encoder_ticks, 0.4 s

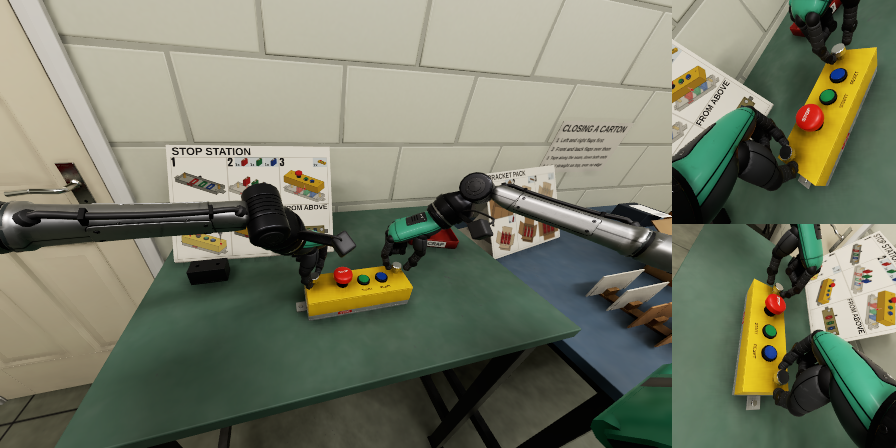R joints 82 88 -72 110 113 -62 -41, 449 -317 957, 0 0 -100, 53 85 0, 14, tips 10 26 124, 17 66 125, 7 45 63, -10 42 57, -22 41 51. L joints 112 15 -102 99 74 -53 50, 475 -126 957, -1 0 -100, -74 68 1, 13, tips 16 -28 124, 16 -66 125, 6 -45 63, -10 -42 56, -22 -41 51. Torso joints 226. Base. Camera 151 -33 1298, 78 -33 -53, -36 -93 5
2979,3045,1234,3304,3333,1338,1583,14,10,26,124,17,66,125,7,45,63,-10,42,57,-22,41,51,3324,2223,885,3178,2894,1445,2622,13,16,-28,124,16,-66,125,6,-45,63,-10,-42,56,-22,-41,51,226,0,0,2048

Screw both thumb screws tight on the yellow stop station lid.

3045,2945,1181,3169,3442,1155,1267,6,15,32,124,15,62,125,6,43,74,-10,40,67,-21,39,59,3334,2146,891,3173,2796,1246,2986,0,18,-57,114,20,-39,114,7,-44,68,-10,-41,60,-21,-40,56,225,0,0,2048
